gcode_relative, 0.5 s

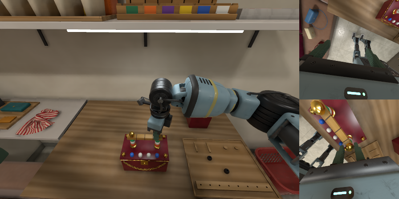R 452 -82 997, 0 1 -100, 86 -50 0, 30. L 289 301 1205, 0 0 -100, 0 -100 0, 110. Base. Head -7 37. Camera 153 -10 1409, 79 -10 -60, -12 -99 0

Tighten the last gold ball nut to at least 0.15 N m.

T1 G91 G1 X0.3 Y-0.2 Z-0.5 A0.0 B0.2 C-3.9 S0.2
